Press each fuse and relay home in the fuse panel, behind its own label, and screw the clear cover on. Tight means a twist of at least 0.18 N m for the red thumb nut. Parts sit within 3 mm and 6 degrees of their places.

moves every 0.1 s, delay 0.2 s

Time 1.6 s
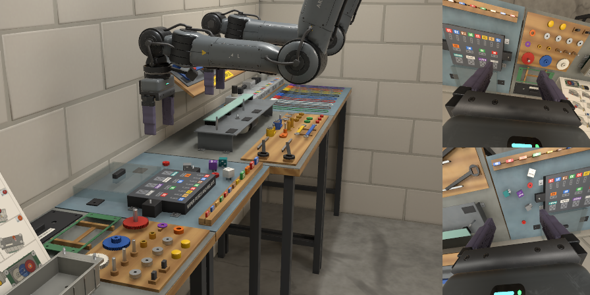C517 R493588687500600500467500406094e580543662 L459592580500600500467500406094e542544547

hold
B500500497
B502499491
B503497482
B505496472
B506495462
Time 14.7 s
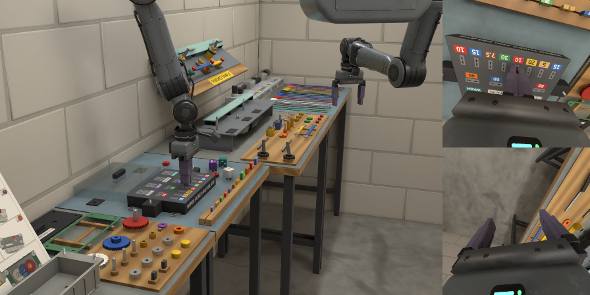C517 R620615758500600500402500480094e644570671 L472644621500600500467500406004e447503605

hold
L499502500
L499504500
L500506500
L500508500
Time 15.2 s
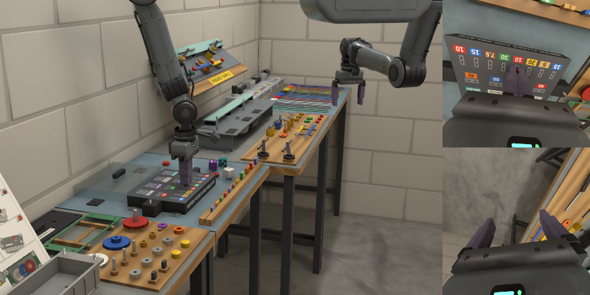C517 R620615758500600500402500480094e644570671 L471644621500600500467500406004e447503605

L500512500
L500515500
L500512500
hold
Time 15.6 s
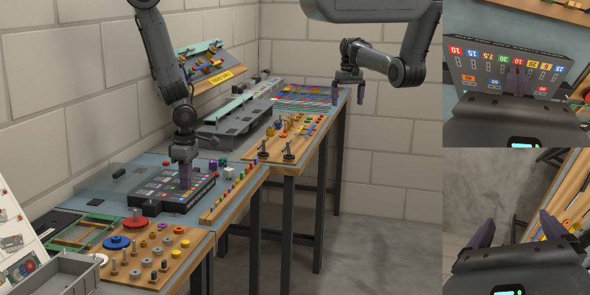C517 R620615758500600500402500480094e644570671 L471647621500600500467500406004e448506606

hold
hold
L500506500
L500500500
L500499500
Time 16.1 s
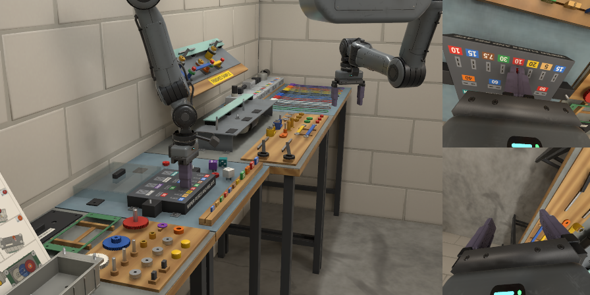C517 R619616757500600500402500480094e644570671 L471647621500600500467500406004e448506606

hold
hold
hold
L500499500500500500513
hold
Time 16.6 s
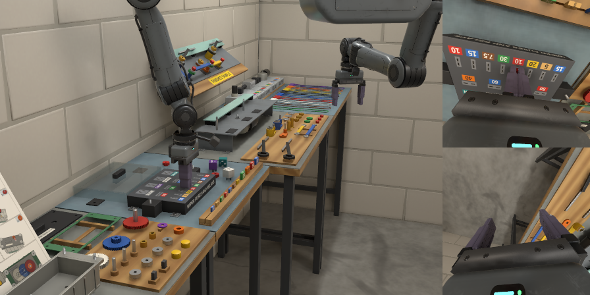C517 R620615758500600500402500480094e644570671 L471647621500600500467500406004e448506606

hold
hold
hold
hold
L500492500
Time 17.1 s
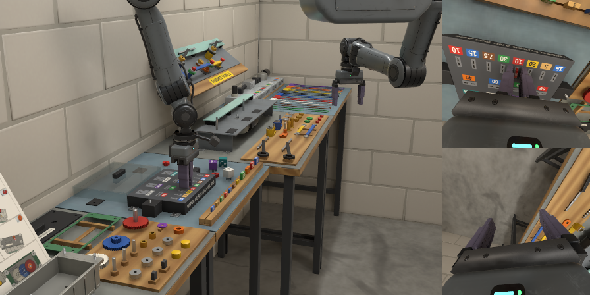C517 R620615758500600500402500480094e644570671 L471647621500600500467500406017e448506606

L501485498500502500500
L508487487500513500500
L516493473500527500500
L525496460500539500500
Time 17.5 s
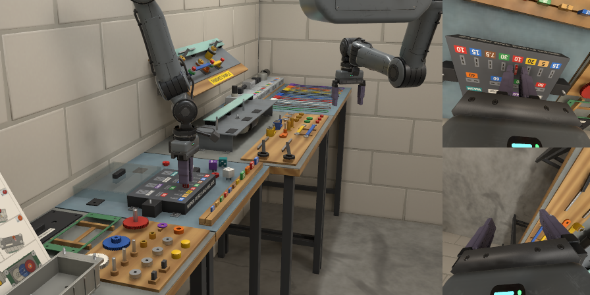C517 R620615758500600500402500480094e644570671 L472642620500600500463500407017e447502605

L529497453500548500500
L529503452500551500500
L527509455500552500500e505523497
L522509464500550500500e506523497
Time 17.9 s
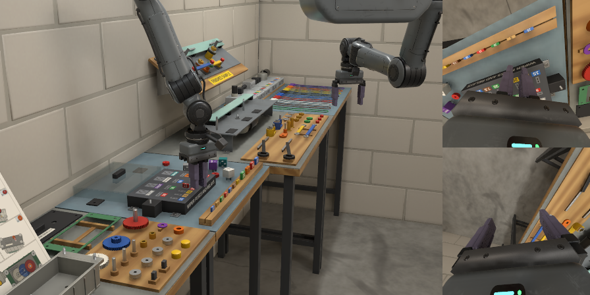C517 R620615758500600500402500480094e644570671 L483641602500600500416500446017e448502603

L515507477501546500500e505517497
L508507485500537500500
L502508496500527500500
L500505500500515500500
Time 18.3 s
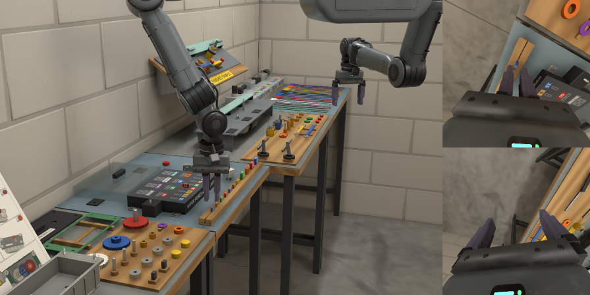C517 R620615758500600500402500480094e644570671 L492644588500600500401500516017e450511601

L500502500
hold
hold
hold
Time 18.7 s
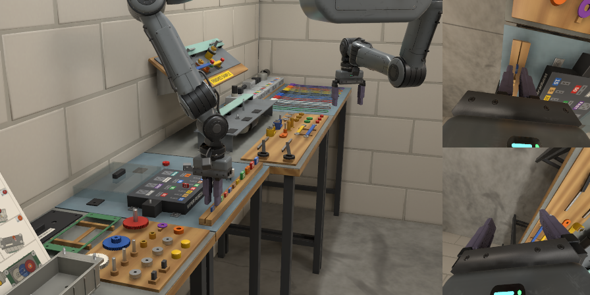C517 R620615758500600500402500480094e644570671 L492646587500600500406500534017e451513601

L499505501
L499510501
L500511501
L500509500
L500505499
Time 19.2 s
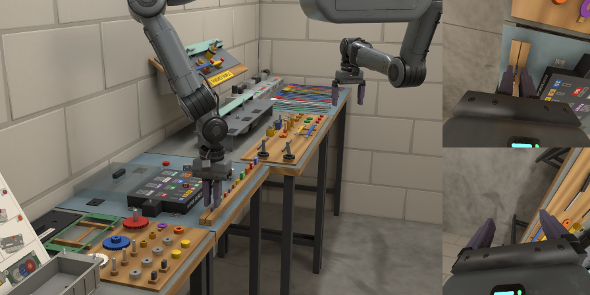C517 R620615758500600500402500480094e644570671 L491649588500600500406500534017e451515601

hold
hold
L500500501500500500483
hold
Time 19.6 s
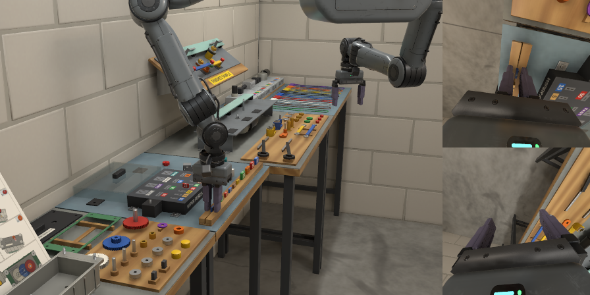C517 R620615758500600500402500480094e644570671 L492651587500600500406500534017e452517601

L500500500
hold
hold
hold
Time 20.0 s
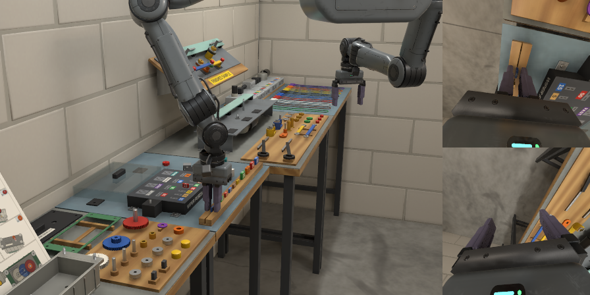C517 R620615758500600500402500480094e644570671 L491651588500600500406500534009e452517601

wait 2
L500486500
L498474501500498500500
L488478505500487500500
L478488511500473500500
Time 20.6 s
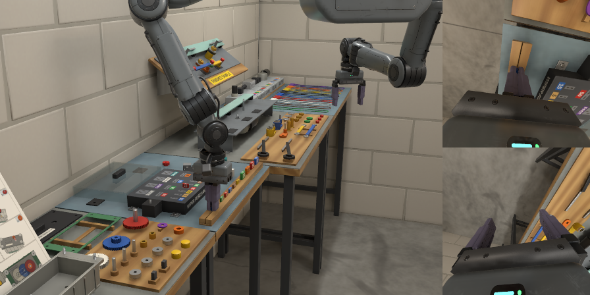C517 R620615758500600500402500480094e644570671 L492649588500600500406500534004e451515601

L469494516500461499500
L462497517500452499500
L460498518499449500500
L463498517499449500500
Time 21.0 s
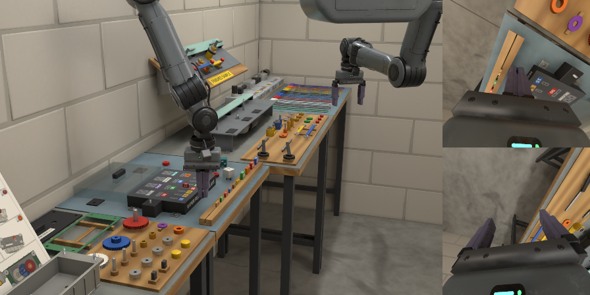C517 R620615758500600500402500480094e644570671 L483642592500600500400500497004e448504601

L471498514500450500500
L479500510500453500500
L489505505500463501500
L496510501500474501500
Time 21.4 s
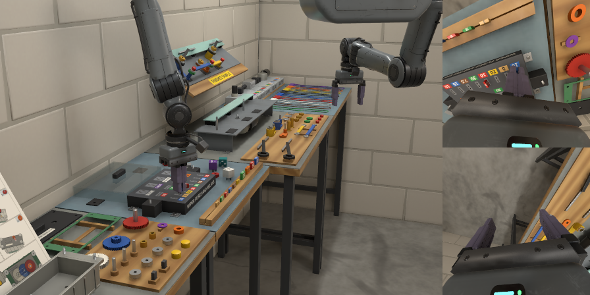C517 R620615758500600500402500480094e644570671 L467641599500600500431500428004e447498603

L501508500500486500500
L501503500500495500500
hold
hold
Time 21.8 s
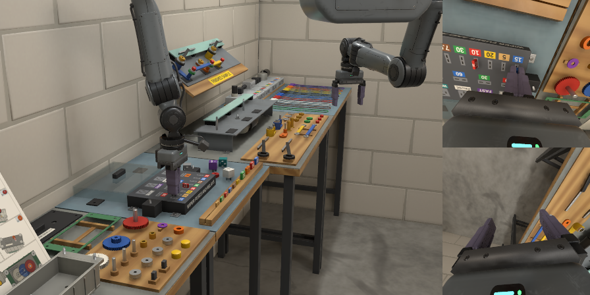C517 R620615758500600500402500480094e644570671 L464644600500600500466500406004e447500603

hold
L500501500
L499503500
L499506500
L500508500
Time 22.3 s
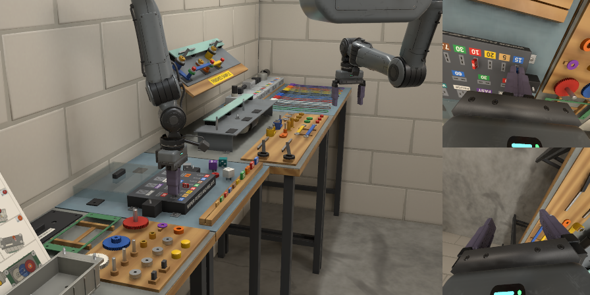C517 R620615758500600500402500480094e644570671 L464644600500600500467500406004e447500603

L500511500
L500514500
L500512500
hold
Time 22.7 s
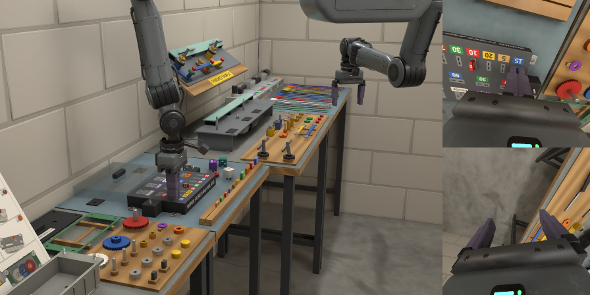C517 R620615758500600500402500480094e644570671 L464647600500600500467500406004e448503603

hold
hold
L500505500
L500500500
L500499500
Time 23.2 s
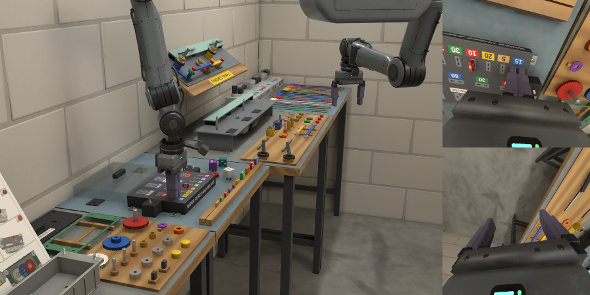C517 R619616758500600500402500480094e644570671 L464647600500600500467500406004e448503603

L500498500
hold
hold
L500498500500500500513
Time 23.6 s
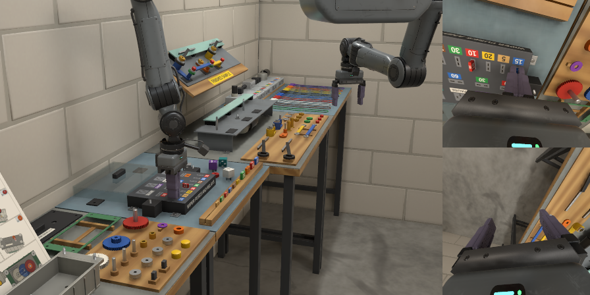C517 R620615758500600500402500480094e644570671 L464647600500600500467500406004e448503603

hold
hold
hold
hold
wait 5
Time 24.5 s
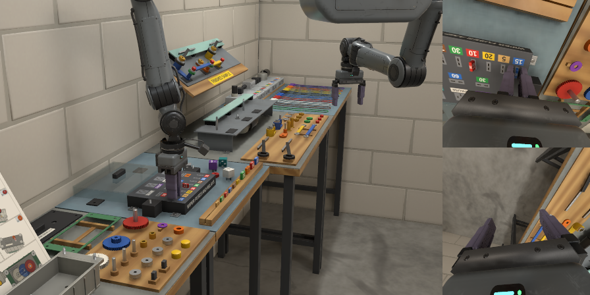C517 R620615758500600500402500480094e644570671 L464646600500600500467500406017e448502603

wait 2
L500493500
L502486500500503500500
L511487498500514500500
L524493496500526500500
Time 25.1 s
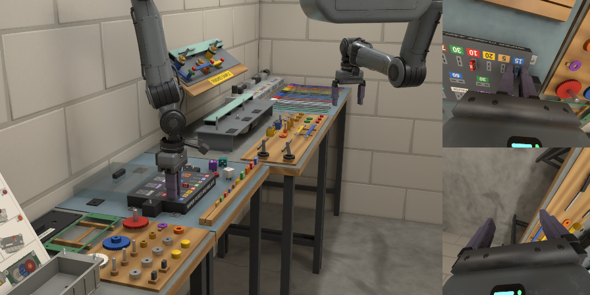C517 R620615758500600500402500480094e644570671 L464645600500600500467500406017e447501603

L537497495500539499500
L544499494500548499500
L545503494500551500500
L542507494500551500500
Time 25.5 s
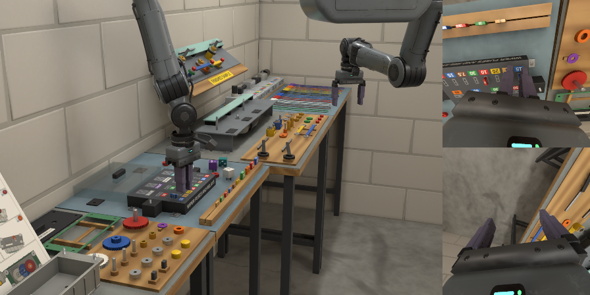C517 R620615758500600500402500480094e644570671 L474641599500600500434500425017e447500602

L533508496501550500500e505524502
L523507497501546500500
L511507499500537500500
L503507498500527500500
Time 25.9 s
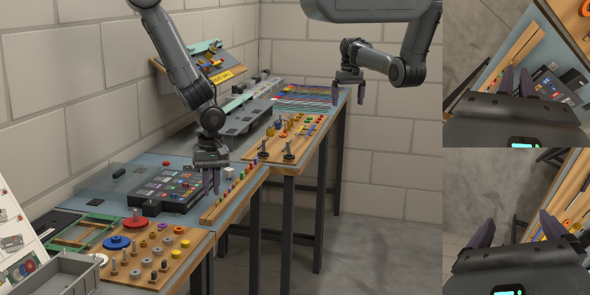C517 R620615758500600500402500480094e644570671 L492643596500600500400500492017e449509602

L500505500500514500500
L500502500500504500500
hold
hold
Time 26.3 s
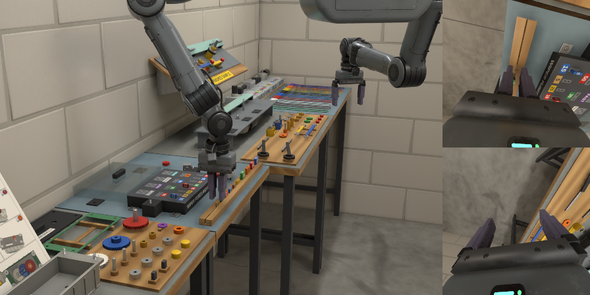C517 R620615758500600500402500480094e644570671 L495646596500600500406500533017e450513603

hold
L500505500
L499510500
L500511500
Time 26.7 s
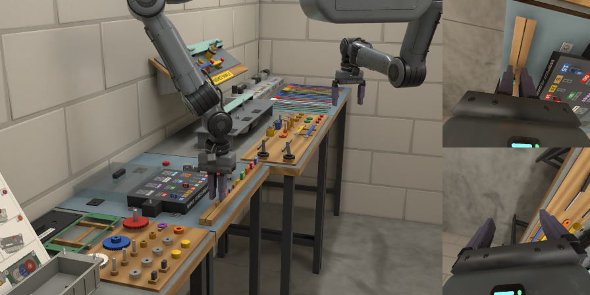C517 R620615758500600500402500480094e644570671 L495647596500600500406500534017e450513603

L500509500
L500505500
hold
hold
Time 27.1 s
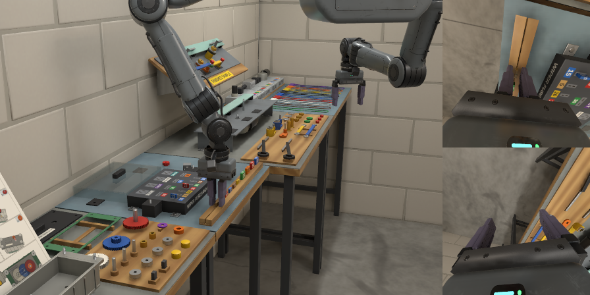C517 R620615758500600500402500480094e644570671 L495651596500600500406500534017e451517603

L500500500500500500483
hold
hold
hold
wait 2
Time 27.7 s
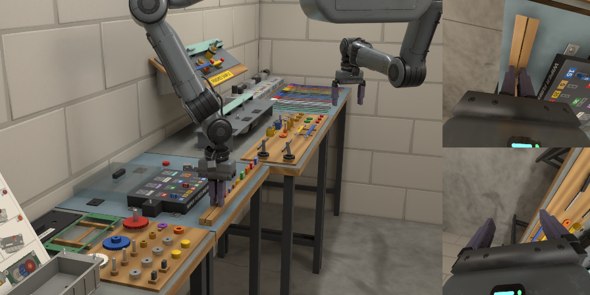C517 R620615758500600500402500480094e644570671 L495651596500600500406500534005e452517603

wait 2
L500486500
L498474501500498500500
L487478504500487500500
L478487509500473500500
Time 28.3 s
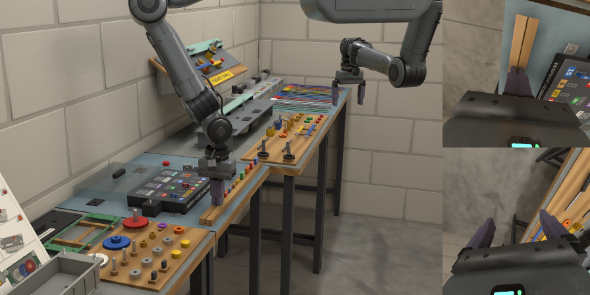C517 R620615758500600500402500480094e644570671 L495649596500600500406500534004e451515603

L468492513500461500500
L461493516500453500500
L459494516499449499500
L461495515500448500500
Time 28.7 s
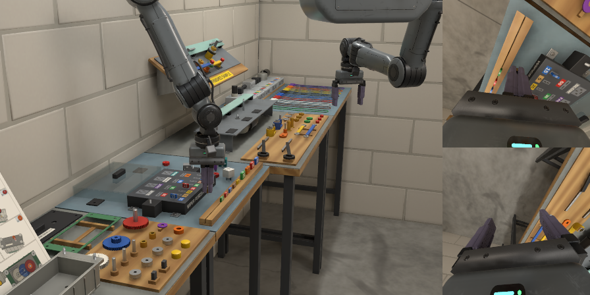C517 R620615758500600500402500480094e644570671 L486641600500600500400500496004e448504603

L470498512500450500500
L479503508500454500500
L489509505500463500500
L498514501500473500500
